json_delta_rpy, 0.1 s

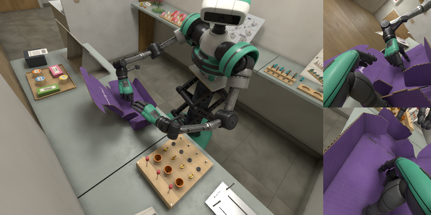R 562 -42 835, 1 0 -100, 1 100 0, 61, tips 15 -6 124, 15 98 125, 6 43 74, -10 40 66, -22 39 59. L 550 152 918, 25 -64 -72, -25 68 -69, 96, tips 14 15 122, 21 -106 124, 4 -106 125, -12 -106 122, -28 -105 102. Base. Camera 779 671 1574, -37 -57 -73, -89 45 11

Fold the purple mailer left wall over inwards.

{"right": {"grip": 0.49}, "left": {"position": {"x": -0.2, "y": -8.1, "z": -2.8}, "rotation": {"roll": -0.5, "pitch": 0.0, "yaw": -1.5}, "thumb": {"thumb_x": -0.3, "thumb_y": -0.9, "thumb_z": -0.3}}}
